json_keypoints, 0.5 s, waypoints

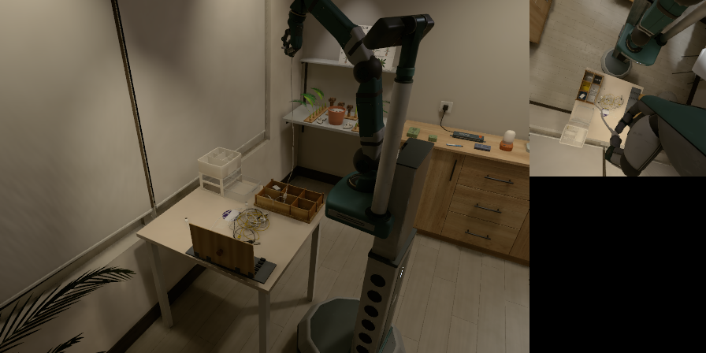R 479 -29 863, 80 -21 -57, -51 28 -82, 1, tips 18 34 107, 18 56 108, 6 45 63. Base. Camera -329 1239 1151, 50 -70 -51, -82 -58 0
{"arm": {"points": [383.2, -4.0, 930.8, 484.1, -32.4, 871.4, 473.3, -26.5, 854.0], "thumb": [18.1, 34.1, 106.5], "index": [18.5, 56.0, 108.1], "middle": [6.4, 44.9, 62.5]}, "base": [0.0, 0.0, 0.000]}

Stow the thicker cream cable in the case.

{"arm": {"points": [478.4, -36.7, 885.5, 571.9, -72.2, 818.4, 561.0, -65.9, 802.9], "thumb": [18.5, 41.3, 103.0], "index": [19.5, 48.4, 103.8], "middle": [6.4, 45.0, 62.5]}, "base": [0.1, 0.0, 0.000]}
